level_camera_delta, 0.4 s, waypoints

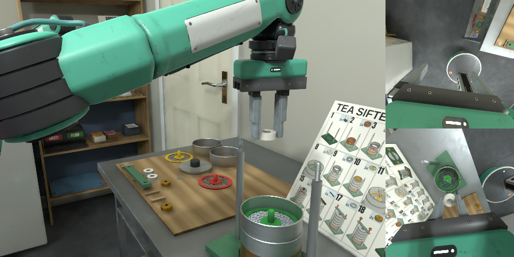R 125 153 542, 0 100 1, -98 0 -17, 30. L -475 144 1245, 0 100 0, 51 0 -86, 110. Base. Camera 419, -1 26 97, 100 2 0

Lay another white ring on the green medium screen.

R510588483499501499490 L500500500500500500500 B500500500
